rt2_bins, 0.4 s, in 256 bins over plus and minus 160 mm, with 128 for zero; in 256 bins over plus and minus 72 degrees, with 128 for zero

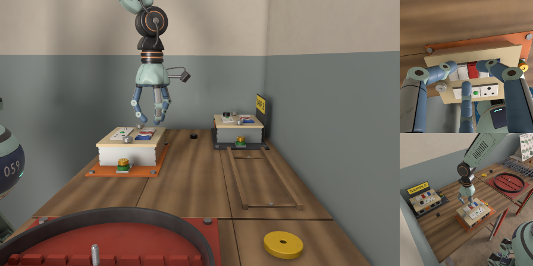R 405 116 108, 0 0 -100, -68 -73 1, 36, tips 0 -26 147, 23 13 147, -23 13 147. Base. Camera 464 -718 271, 8 97 -24, 100 -8 0

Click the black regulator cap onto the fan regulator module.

0 169 186 128 128 128 136 190 128 128 128 128 128 128 128 128 128 128 128 128
